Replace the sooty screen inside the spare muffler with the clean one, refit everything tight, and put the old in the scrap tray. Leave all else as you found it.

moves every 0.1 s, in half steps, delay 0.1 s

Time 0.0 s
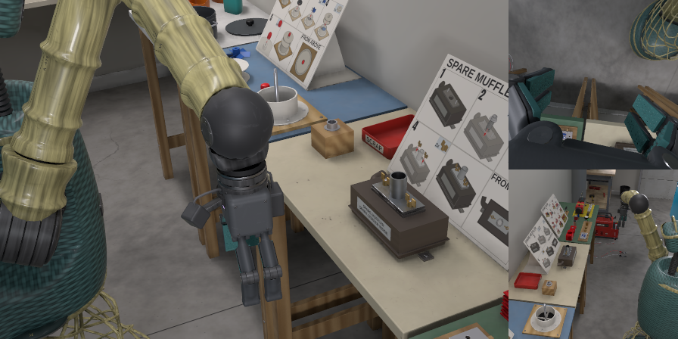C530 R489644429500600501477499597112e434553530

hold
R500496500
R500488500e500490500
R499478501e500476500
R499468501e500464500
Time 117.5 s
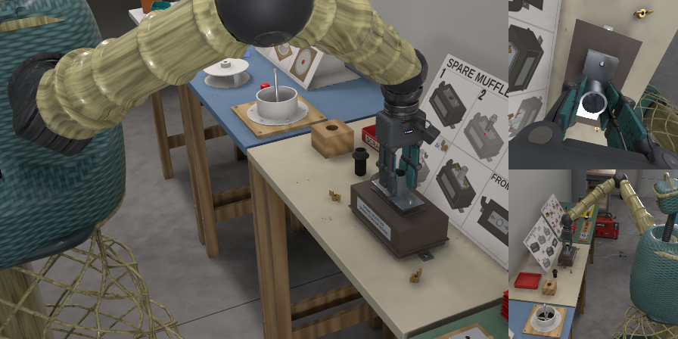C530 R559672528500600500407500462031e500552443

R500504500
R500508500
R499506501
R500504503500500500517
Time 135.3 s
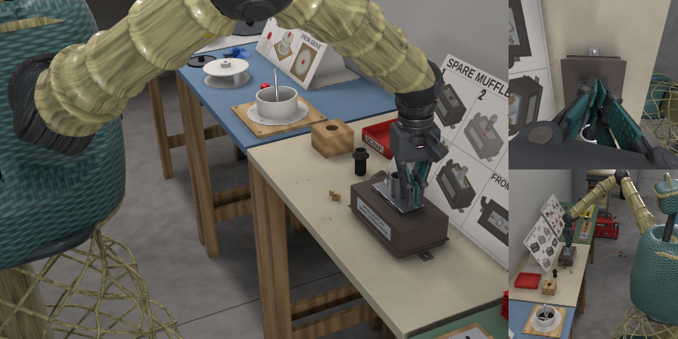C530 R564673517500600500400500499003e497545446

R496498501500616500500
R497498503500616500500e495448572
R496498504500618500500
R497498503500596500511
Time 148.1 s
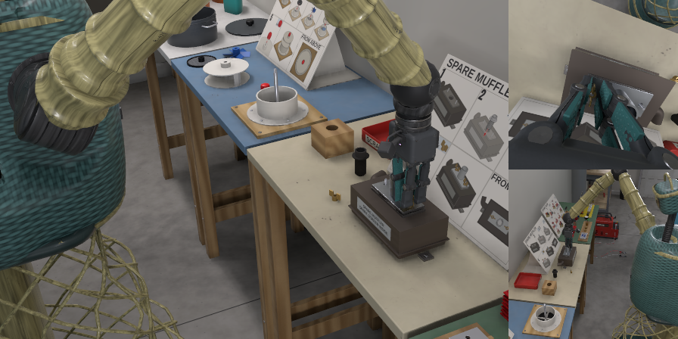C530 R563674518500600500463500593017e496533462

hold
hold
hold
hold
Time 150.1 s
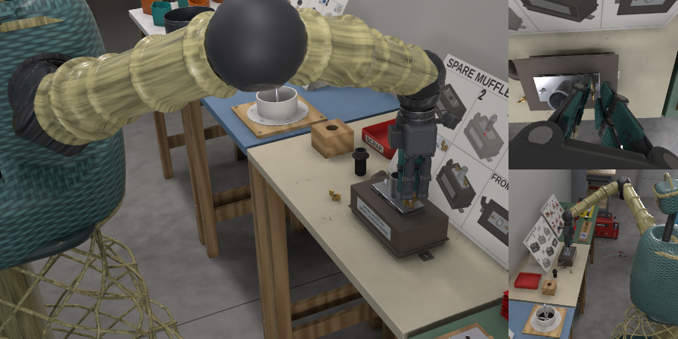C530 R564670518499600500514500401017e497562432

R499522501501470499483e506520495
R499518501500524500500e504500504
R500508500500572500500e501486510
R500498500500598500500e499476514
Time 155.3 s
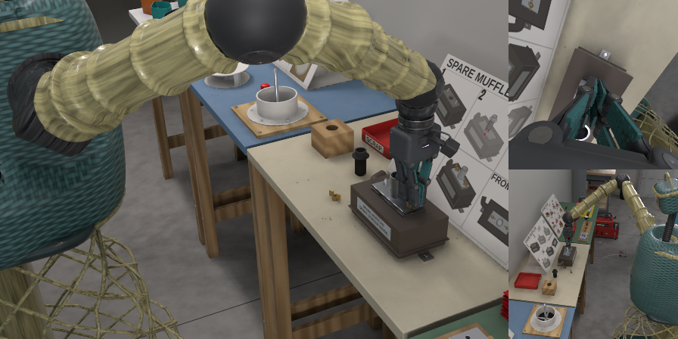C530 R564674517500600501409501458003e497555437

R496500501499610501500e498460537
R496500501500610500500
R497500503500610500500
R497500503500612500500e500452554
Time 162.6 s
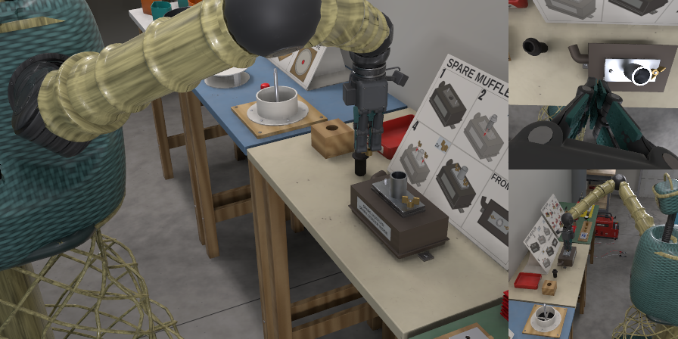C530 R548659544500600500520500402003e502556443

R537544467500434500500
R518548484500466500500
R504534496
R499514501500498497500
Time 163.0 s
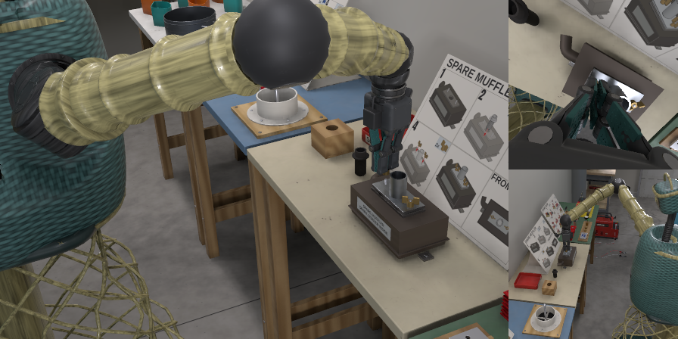C530 R555668538499600500556500417003e504565439

hold
R499498501500500500500
hold
hold
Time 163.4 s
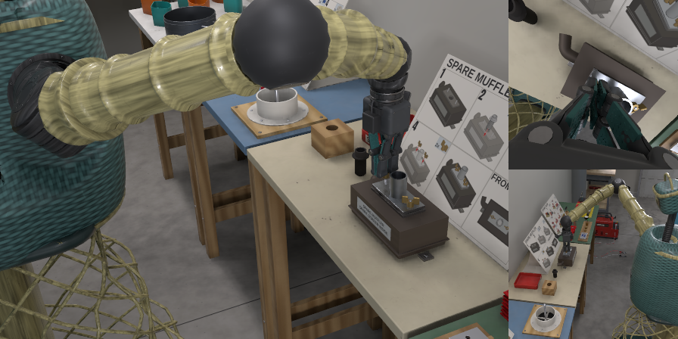C530 R554669538500600500556500417003e504565439

R500502500
R500508500
R500512500
R499510501
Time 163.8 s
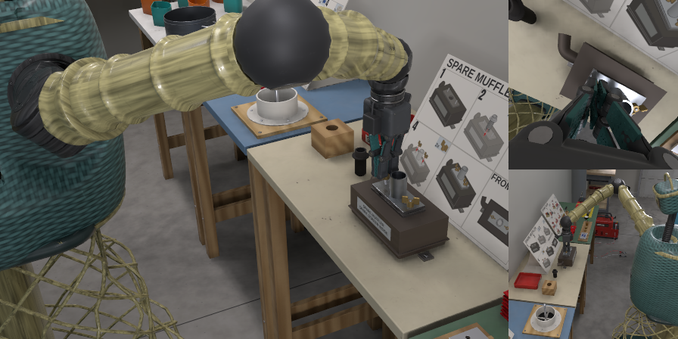C530 R555670538500600500556500417003e505565439

R499504501
hold
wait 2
R499506501
R499512501500506500500
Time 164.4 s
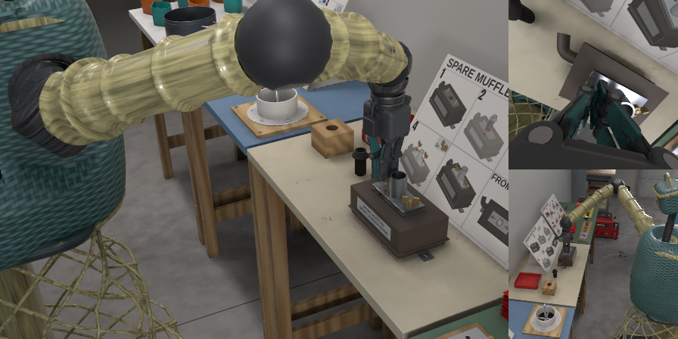C530 R555671538500600500556500417003e505566440

R500510503500544500500e496446538
R498502504500584500500e491412559
R498502504499604499500
R498502504499608499500
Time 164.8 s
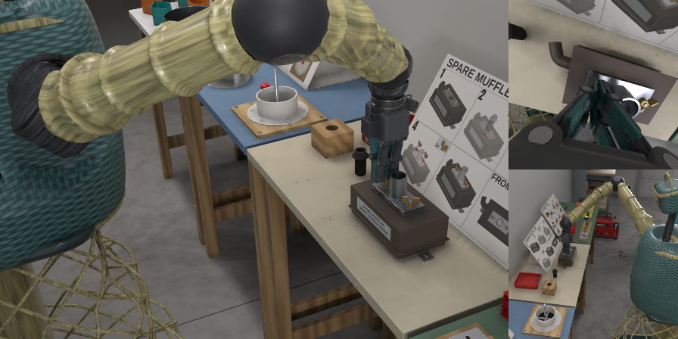C530 R554673538500600501528501404003e504557446

R500502503500608500500
R500502503500608500500e495462539
R501502504500610500500
R503502503500612500500
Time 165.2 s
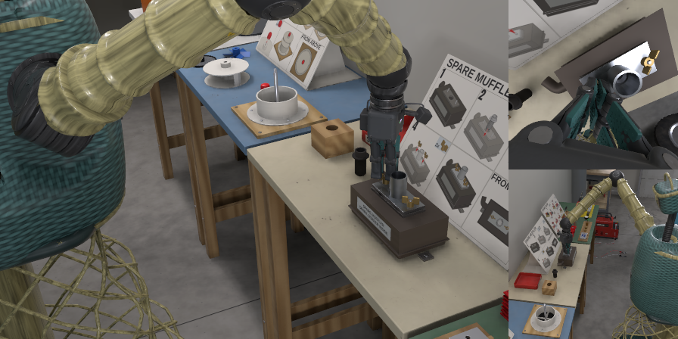C530 R554673539500600500451500413003e503547454

R503502503500614500500e493454555
R503502503500614500500
R503502500500612500500
R503502500501612501500e489454569
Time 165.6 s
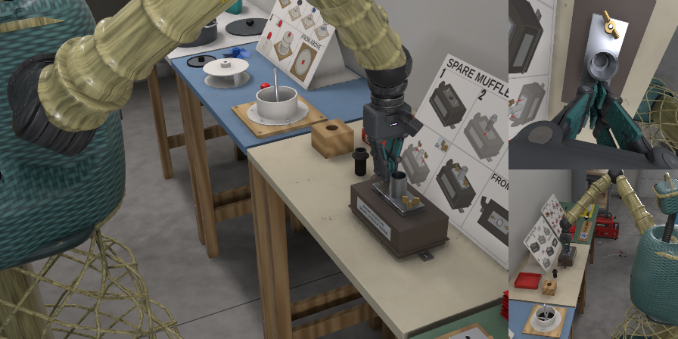C530 R555673539500600500402500478003e501537466

R503502500500614500500e489458569
R503502500500614500500
R501502499500612500500
R501502499500610500500
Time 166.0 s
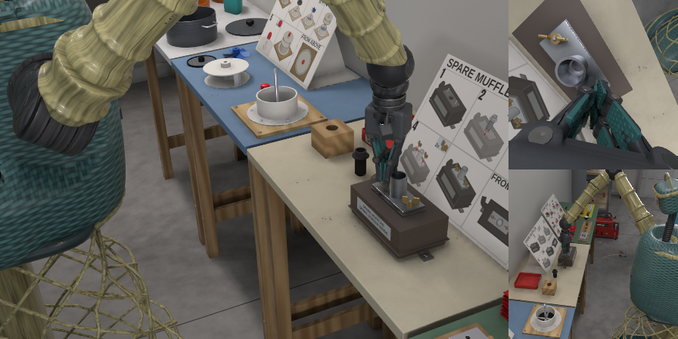C530 R556673539500600500419499558003e499527480

R501502499499580499500
R500502500499534499500
hold
R500502500500500500500
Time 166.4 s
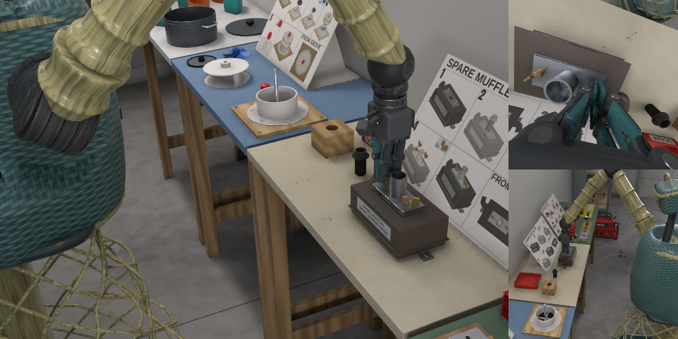C530 R556673539500600500463500593003e496522493

R500502500500500500511
hold
hold
R499498501
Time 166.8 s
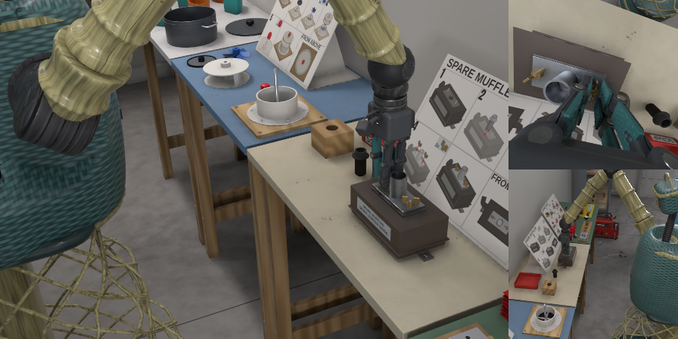C530 R556673539500600500463500593017e496522493

R499498501500498500500
R498484504500464500500
R497468505500416500500e497514425
R494470505500386500500e503528404
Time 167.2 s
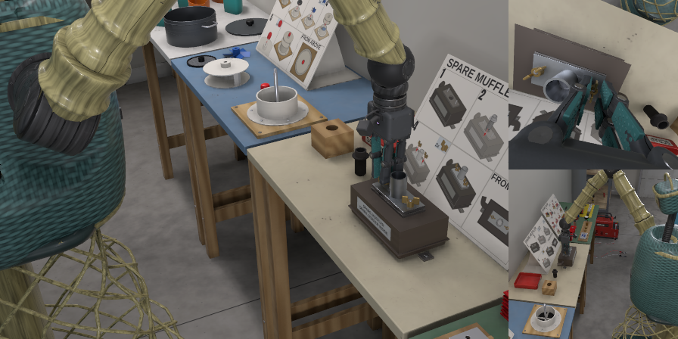C530 R556672539500600500454500589017e496522491

R493488504500380500500e512542409
R493502504499380499500e519550419
R496504504499380499500e520554423
R499500501500382500500
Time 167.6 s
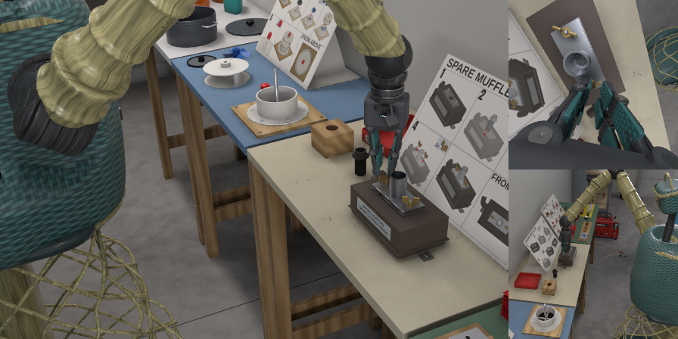C530 R555669540500600500402500522017e498530472

R500500500500384500500
R500500500500386500500e513552445
R499500501500390500500
R499500499500392500500e510550454
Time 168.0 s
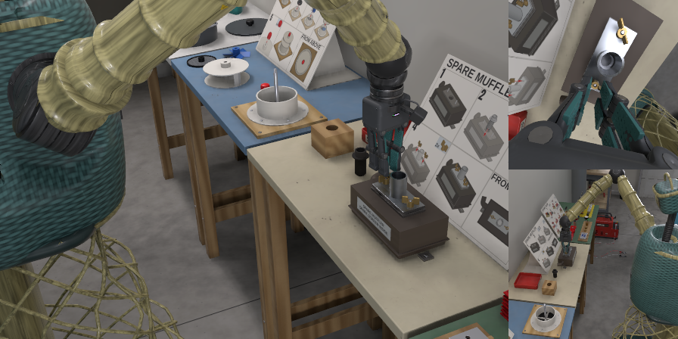C530 R555669540500600500420500440017e501541458

R499500496500390500500
R499502493500390500500e507546459
R499506493500390500500
R499512493500398500500e509540471
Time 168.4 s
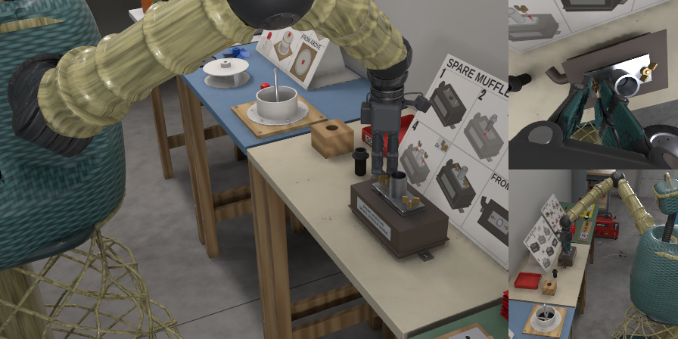C530 R555669539500600500489500401017e502551449

R500518497499436499500e508528485
R500522500500484500483
R498514504500540500500
R498502504500584500500e499474523
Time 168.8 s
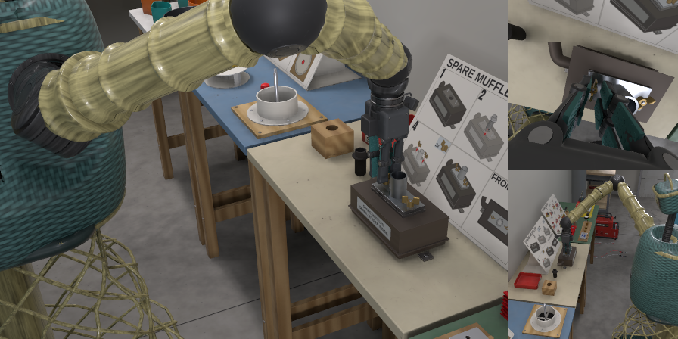C530 R555672538500600500536500407015e504557446

R498498504500604500500
R500498503500608500500e495462531
R500498503500610500500
R500498503500610500500e492458539
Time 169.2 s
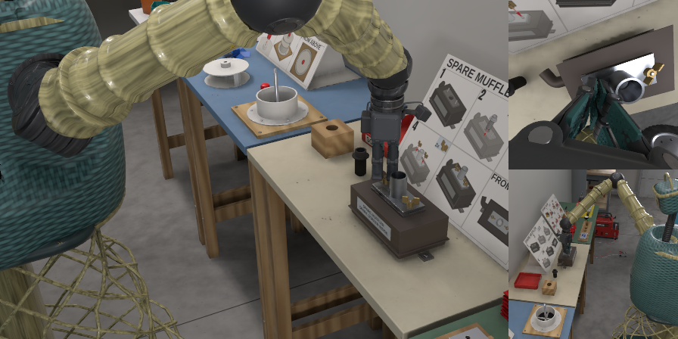C530 R555673539500600500468500405003e504550451

R500498503500610500500
R501498501500612500500e491454551
R501498501500616500500
R501498501500618500500e490452560
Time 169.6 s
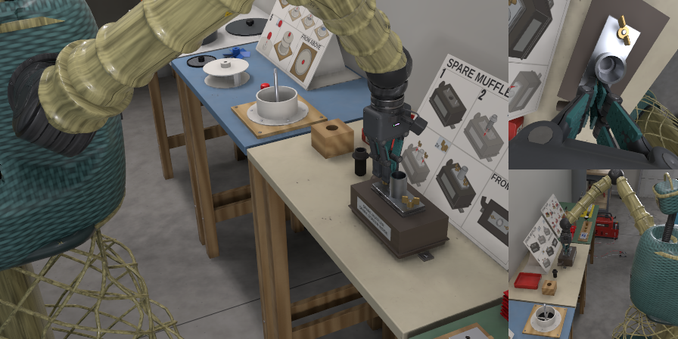C530 R555673539500600500409500459003e502541461

R501498501500620500500
R503498500500620500500
R503498500500620500500
R501498499500620500500e481456581
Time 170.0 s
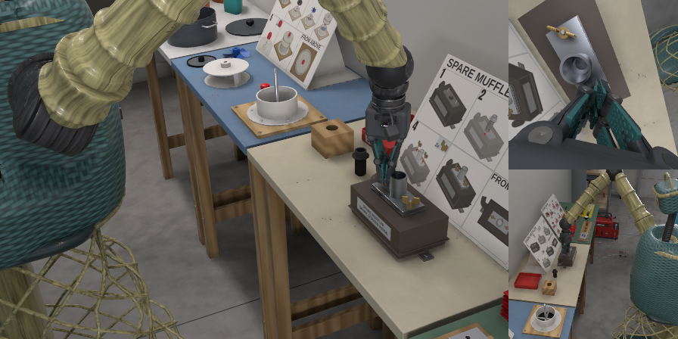C530 R555673539500600500411500545003e500530476

R501498499500606500511
R500496500499560499500
R500496500499520499500
hold
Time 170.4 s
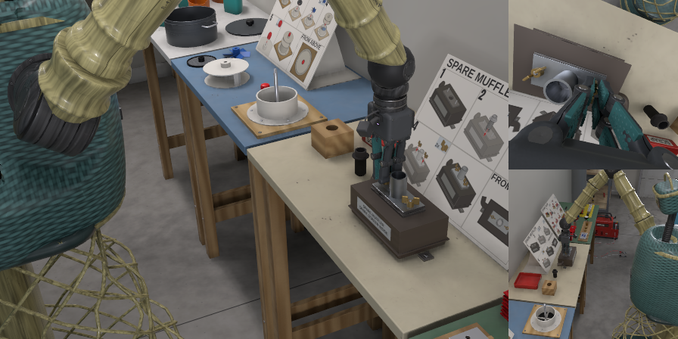C530 R556673539500600500462500592017e496523490

hold
hold
R500500503
hold
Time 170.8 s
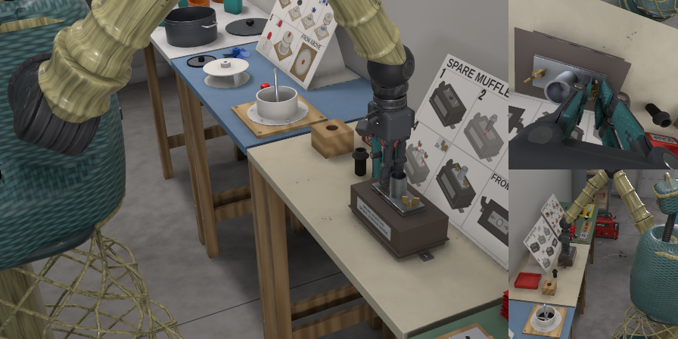C530 R556673539500600500463500593017e496522490

hold
R497482503500450500500
R495466507499400501500e501522411
R493474504500380500500e508538401
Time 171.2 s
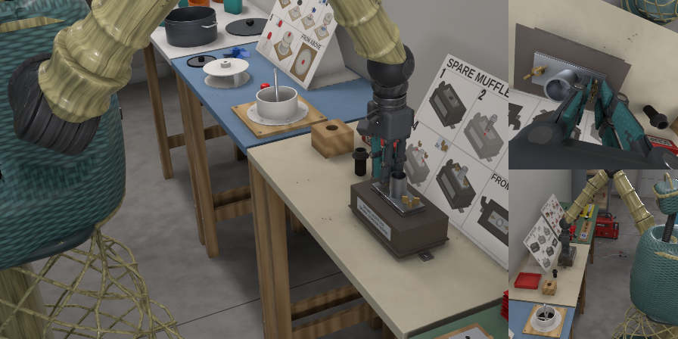C530 R556672539500600500450500587017e496523487

R494496503500380500500e516548416
R496504504500380500500
R498502504500380500500e517556429
R497500500500382500500
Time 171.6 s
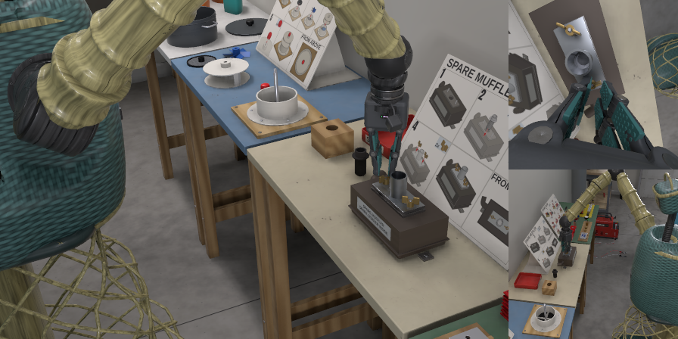C530 R555669540500600500401500516017e499532468

R499500499500384500500e516554443
R499500501499388499500
R499502501499390499500e511548455
R499500499500390500500
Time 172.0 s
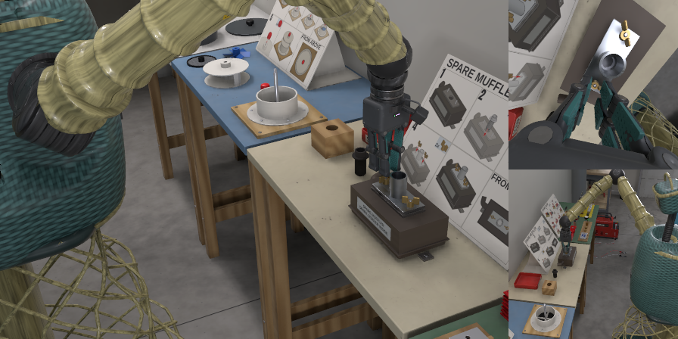C530 R555669540500600500424500435017e501543456

R499500493500390500500
R500502492500392500500e505542463
R499506496500394500500
R499512496500408500500
